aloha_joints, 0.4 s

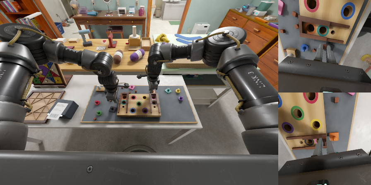R joints 97 7 -113 86 -69 9 71, 541 -77 94, 0 0 -100, 99 14 0, 12. L joints 100 22 -115 115 -67 0 89, 455 161 94, 0 1 -100, -100 4 0, 13. Torso joints 696. Base. Head 1 53. Camera 124 1 623, 60 1 -80, 2 -100 0
[1.743, 0.378, -2.005, 2.001, -1.174, -0.001, 1.546, 0.11, 1.699, 0.125, -1.965, 1.510, -1.201, 0.149, 1.245, 0.11, 0.696, 0.000, 0.000, 0.000, 0.015, 0.926]

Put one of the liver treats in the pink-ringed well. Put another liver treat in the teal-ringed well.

[1.712, 0.269, -1.976, 1.889, -1.183, 0.019, 1.607, 0.10, 1.678, 0.209, -1.939, 1.645, -1.220, 0.085, 1.417, 0.09, 0.696, 0.000, 0.000, 0.000, 0.015, 0.926]
